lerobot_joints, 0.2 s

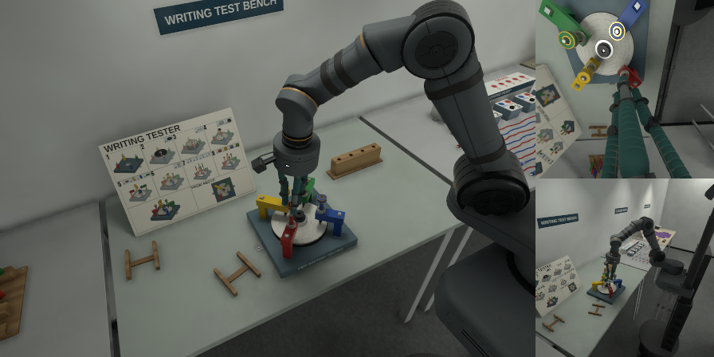R joints -12 -33 25 104 -17 56 83, 484 296 197, 7 3 -100, -77 -63 -7, 24. Torso joints 785. Base. Camera -19 559 786, 70 -28 -66, -43 -90 -7
{"j1.pos": -11.8, "j2.pos": -33.5, "j3.pos": 24.6, "j4.pos": 103.8, "j5.pos": -16.6, "j6.pos": 55.5, "j7.pos": 82.5, "grip.pos": 19, "t1.pos": 785.0, "forward.pos": 0.0, "left.pos": 0.0, "turn_left.pos": 0.0}

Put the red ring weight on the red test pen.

{"j1.pos": -12.3, "j2.pos": -33.5, "j3.pos": 25.2, "j4.pos": 103.3, "j5.pos": -16.5, "j6.pos": 55.2, "j7.pos": 83.1, "grip.pos": 15, "t1.pos": 785.0, "forward.pos": 0.0, "left.pos": -0.1, "turn_left.pos": 0.0}
